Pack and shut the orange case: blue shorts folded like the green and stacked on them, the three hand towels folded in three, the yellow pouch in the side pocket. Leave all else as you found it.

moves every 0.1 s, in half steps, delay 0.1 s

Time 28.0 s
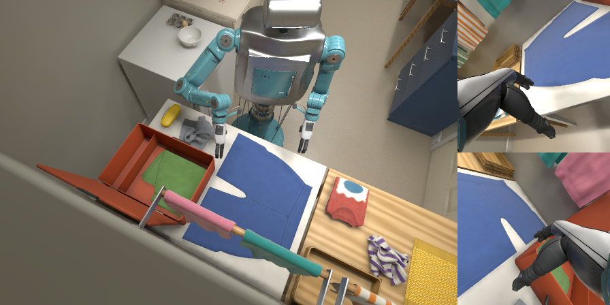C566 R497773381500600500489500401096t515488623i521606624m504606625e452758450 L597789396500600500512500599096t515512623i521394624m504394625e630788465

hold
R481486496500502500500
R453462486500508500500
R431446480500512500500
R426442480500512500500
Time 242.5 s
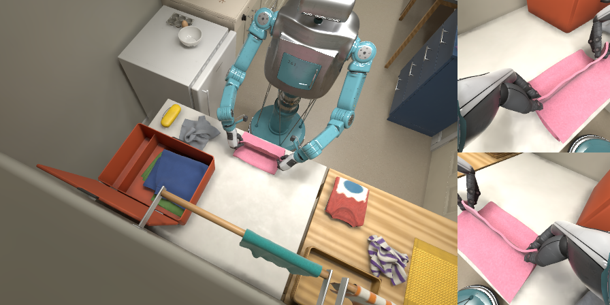C566 R523806400550584522478536409000t516538625i521550626m503549624e514770482 L572806376486584552557464574000t514463626i522449626m506450625e645769418

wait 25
R497504494501500499500 L497504494503500500500
R494508492504500498500 L495508490504500498500
R494510489504500498500 L495510487504500498500
R495510490504500498500 L497512489503500497500
R496506493
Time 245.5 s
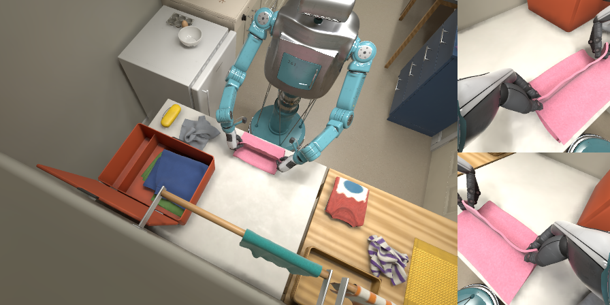C566 R522808399551583524479539410000t516538625i521550626m503549624e514768479 L571808375486583554556462573000t514463626i522449626m506450625e643766417

L499502499501500499500
L500500500
R500500500
hold
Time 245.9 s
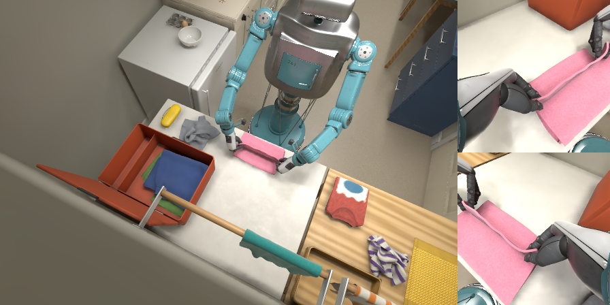C566 R522808398551582524479539411000t516538625i521550626m503549624e514767479 L571808374487583555556461573000t514463626i522449626m506450625e642766417

Ri497478489m501493496 Lm499508495
R499500499t502521491i498489495m501502499 L500500497t503478491i498510496m498500498
R497498497t500496498i500512501m501515501 L498500496t501504498i499490500m499482501
R497498494t499478500i500523501m500528502 L497498494t501520499i500474500m498471502
R497498494t500474500i500527499m501524501 L498498493t501525499i499473499m499475500
R500498494t500477500m500516500 L497498494t500522500i500480499
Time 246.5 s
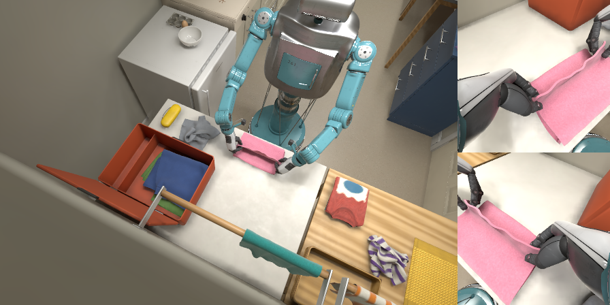C566 R521808397551582525479540411023t515529625i521565627m504568626e514766478 L571808373487583555556460573025t515471625i521434626m504429627e641765416

R498498496t500491499m500508499 L498498496t500510500
R498500496i500503500m500504500 L497498497t500502500
R497498494 L497498494
R495490490499500501500i500499500 L494492492499500501500
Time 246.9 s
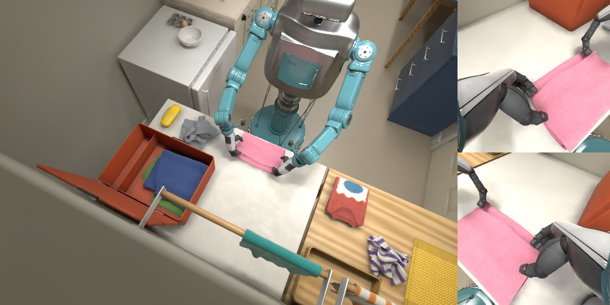C566 R521808396551582525479540411051t515514624i521580625m504579625e514765477 L570808372487583555556460573051t515486624i521420625m504421625e640764415

R494484489496500502500 L494484489496500502500i500501500
R494482486496500502500 L494480486494500503500
R494480489496500502500 L494478489494500503500
R498472496490500505500 L497474497492500503500
